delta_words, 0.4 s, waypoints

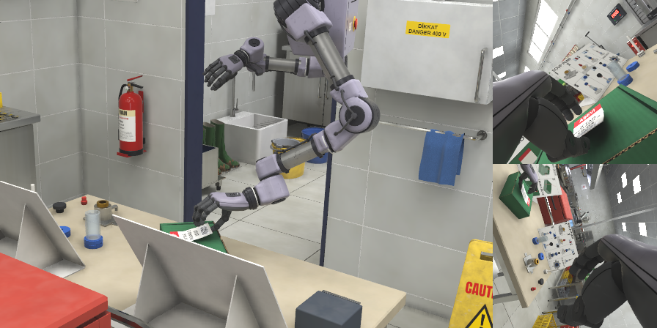R -98 475 2409, -67 74 -9, -19 -29 -94, 49, tips 15 15 124, 23 79 126, 5 79 125, -14 80 122, -35 80 109. L -92 744 1760, -56 81 -16, 80 58 14, 33, tips 14 -21 124, 22 -69 126, 5 -69 125, -13 -70 121, -33 -71 109. Base. Camera 857, 1 30 95, 100 -4 0

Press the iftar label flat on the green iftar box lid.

R right 0 close 1t500500500i500500500m500500500r500500500l500501500 L right 23 up 2 away 7 tipaway 0 open 1t501499500i500498500m500498500r500499500l500498500 B500500500
